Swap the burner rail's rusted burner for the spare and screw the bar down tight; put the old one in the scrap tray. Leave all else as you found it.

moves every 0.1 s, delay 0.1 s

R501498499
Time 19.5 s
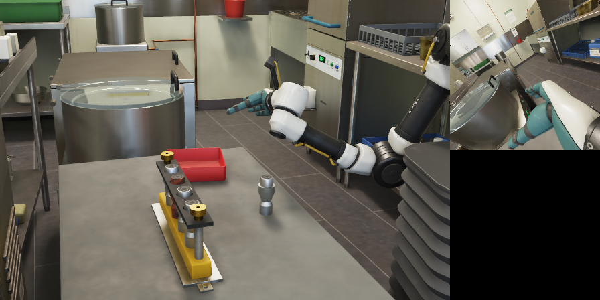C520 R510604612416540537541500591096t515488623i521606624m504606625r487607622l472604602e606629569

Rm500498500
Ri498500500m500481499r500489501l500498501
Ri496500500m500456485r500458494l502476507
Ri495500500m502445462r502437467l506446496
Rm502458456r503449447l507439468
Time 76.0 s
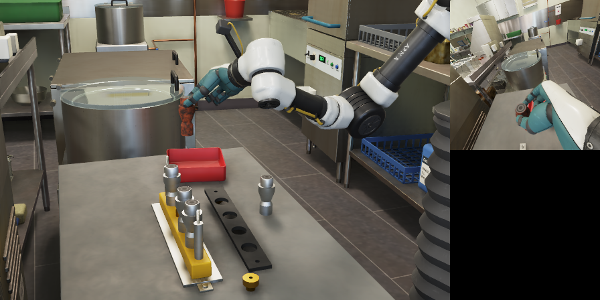C520 R481583547423564501500499600011t516529624i515566625m507545563r490543556l478542551e580589558

R505516551500508500500
R504521550501508500500
R504525548501508500500
R504529542500508500500t502517495
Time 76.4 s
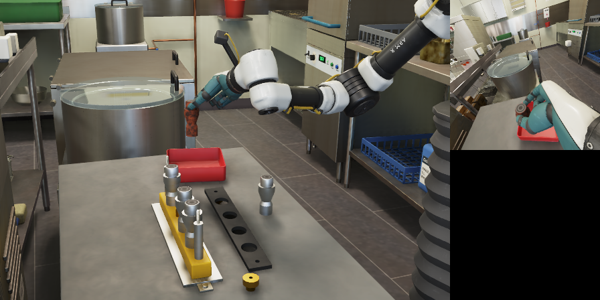C520 R482592569423563510511499599011t516529624i515566625m507545563r490543556l478542551e583582578

R503533535500508500500
R502532525500507500500
R502527513
R502516504500502500500
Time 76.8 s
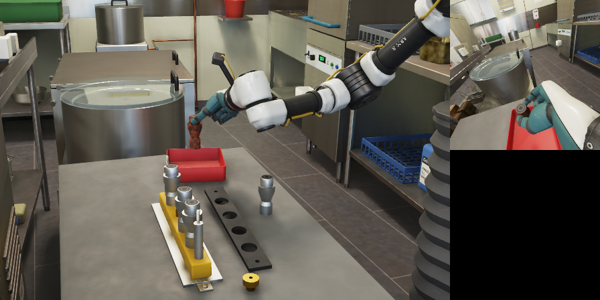C520 R482606580424563516520499598011t515529624i515566625m507545563r490543556l478542551e586582581

R502506500
R501499498
hold
hold
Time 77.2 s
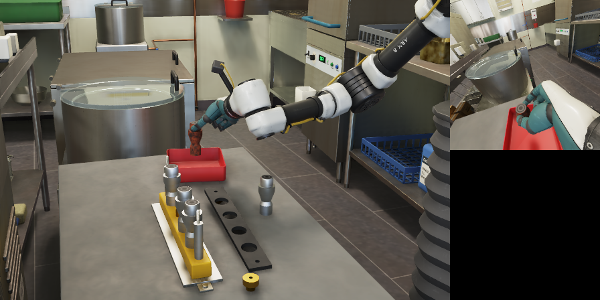C520 R483608580425563517521499598011t515529624i515566625m507545563r490543556l478542551e586583579

hold
R501505500502500501500
R501514501
R502521500503500500500
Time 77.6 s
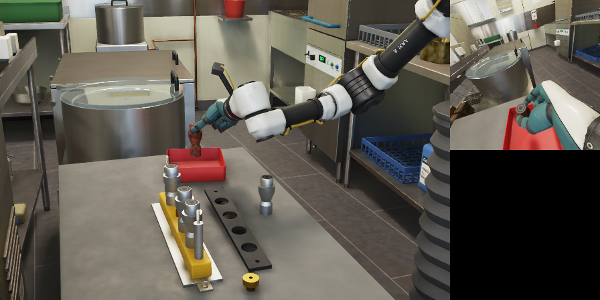C520 R483611581424563518521497598011t515529624i515566625m507545563r490543556l478542551e587585578

R502521500503500500500
R502518499
R501511499
R501504499
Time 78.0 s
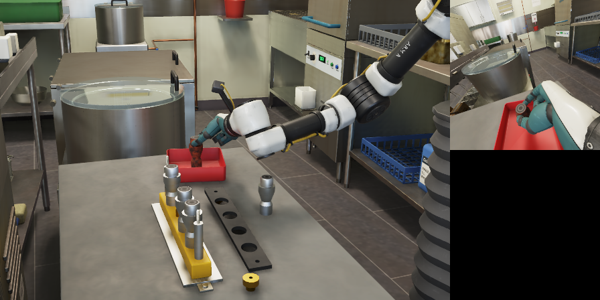C520 R483619581424562519521495598011t515529624i515566625m507545563r490543556l478542551e588588573

hold
hold
R501500499t501509498i501491498
Rt499500500i500500501
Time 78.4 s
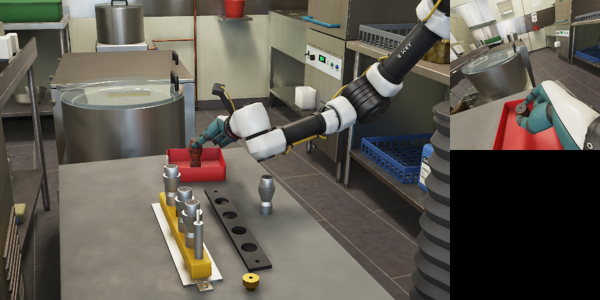C520 R483620581424562520521495598012t516529624i515566625m507545563r490543556l478542551e589588573

Rt499498500i500502500
Rt499496500i500504500
R501498500t499488500i500510499m500500502r500499502l500499501
R501496499t500485500i500516500m500500506r500498506l501497503
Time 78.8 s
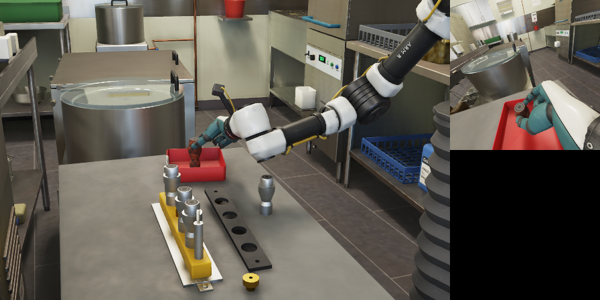C520 R483620581424562519521495598019t515524625i515571625m507545563r490542556l478542551e589588573

R505489498i500510500r500498506l500499504
R510482497t500494500m500500506r500498504l500499503
R515474496502495497500m500499505r500500505l500501504
R517470494503490493500m500499505l501499504
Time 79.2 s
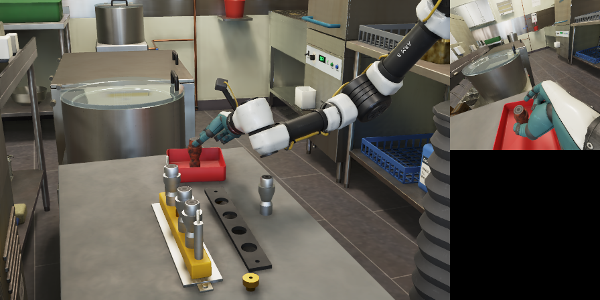C520 R486614580425563518519494598036t515512625i515581625m507544571r490540563l478540555e590586578

R519471491504487490500l501499504
R520474486505485489500
R521479481505484489500r500500501
R521482478505484489500
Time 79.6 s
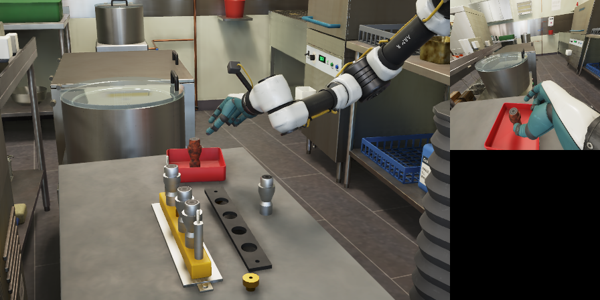C520 R494604575432573508497486599035t515512625i515581625m507543574r490541566l479539559e592576593

R520487475505484489500
R519491473505484488500
R518495471505484488500
R517497470505484489500
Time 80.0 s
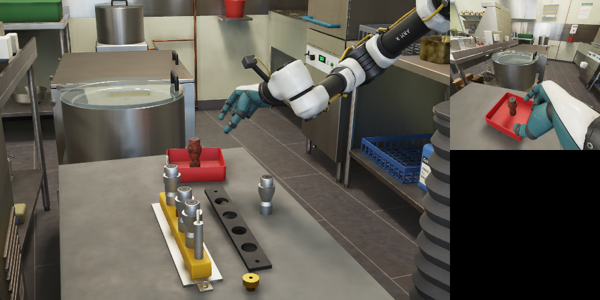C520 R503601564444583499472482594035t515512625i515581625m507543574r490540566l479539559e593570598

R517500470505484489500
R516502470505483489500
R515504469505484489500
R514505468505484489500
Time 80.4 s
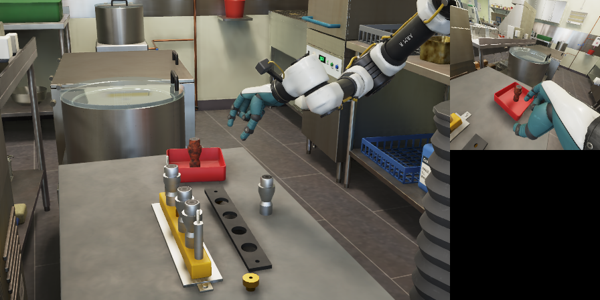C520 R510602552458591494449481584035t515512625i515581625m507543574r490540566l479539559e597579592

R514506468505484489500
R513507468505483489500
R513509469505483489500
R513509469505483489500
